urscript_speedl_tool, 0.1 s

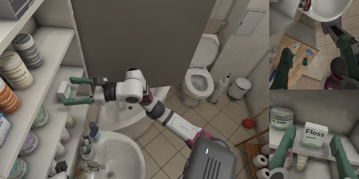R -191 494 362, -99 9 6, 6 0 100, 76. L -138 637 52, 0 100 0, 76 0 65, 100. Camera 2070, 4 80 61, 100 -5 0

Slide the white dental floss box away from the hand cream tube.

speedl(in_tool([0.007, 0.005, 0.051, 0.00, 0.00, 0.00]), a=5) # right
rq_move(92) # right
speedl(in_tool([0.000, 0.000, 0.000, 0.00, 0.00, 0.00]), a=5) # left
rq_move(0) # left
